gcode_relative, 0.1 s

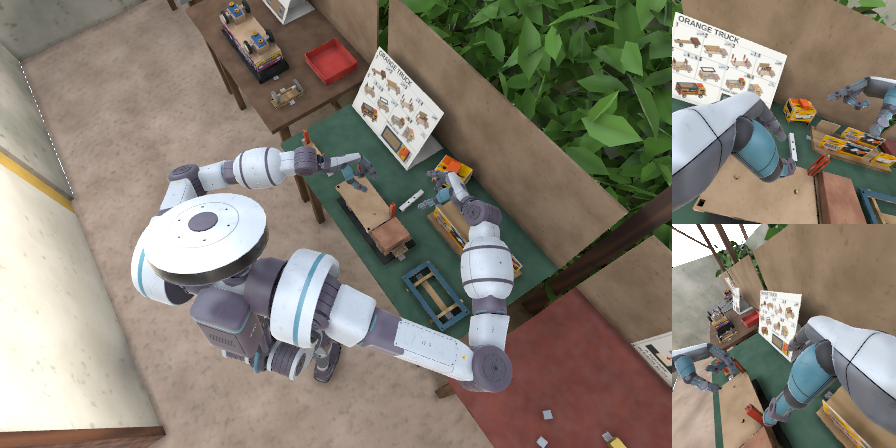R 568 -397 240, 1 77 -64, 100 0 1, 79, tips 21 -10 153, 22 125 154, 8 54 93. L 571 -182 188, -26 -71 -65, -94 33 2, 22, tips 22 -29 153, 23 -87 155, 9 -54 93. Base. Camera -184 -426 1574, 37 20 -91, 30 -95 -9

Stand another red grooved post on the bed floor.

T1 G91 G1 X0.0 Y0.0 Z0.0 A0.0 B0.0 C0.0 S79.7
T2 G91 G1 X7.8 Y22.6 Z-3.8 A0.2 B-0.1 C6.3 S21.7
